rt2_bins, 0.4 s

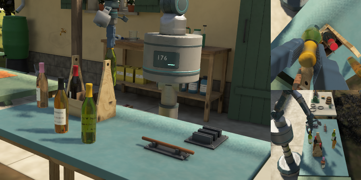R 403 -236 349, 0 1 -100, 98 21 0, 25. Base. Camera 1917 372 514, -93 -29 -23, -30 95 4

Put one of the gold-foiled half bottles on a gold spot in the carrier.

0 151 58 126 128 128 128 254 128 128 128
